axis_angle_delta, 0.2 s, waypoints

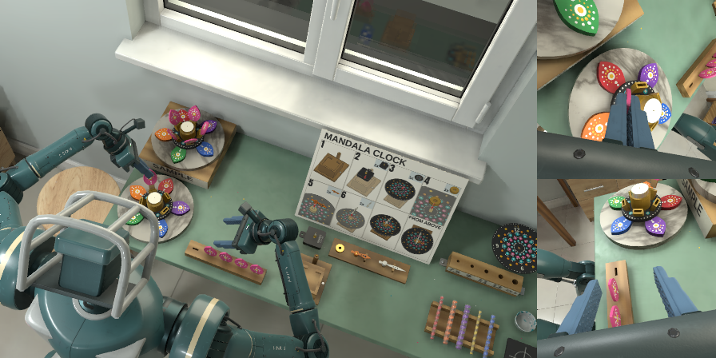R 405 -117 130, -2 77 -64, 100 3 0, 62. L 506 161 107, 1 -62 -78, -73 -54 42, 3. Base. Camera -296 -405 1759, 48 13 -87, 36 -93 7

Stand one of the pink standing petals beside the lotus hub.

left position: -0.1 -0.1 -0.2; rotation: -0.75 -0.65 -0.13 0.1; gripper: 0.0
base: 0.0 0.0 0.0
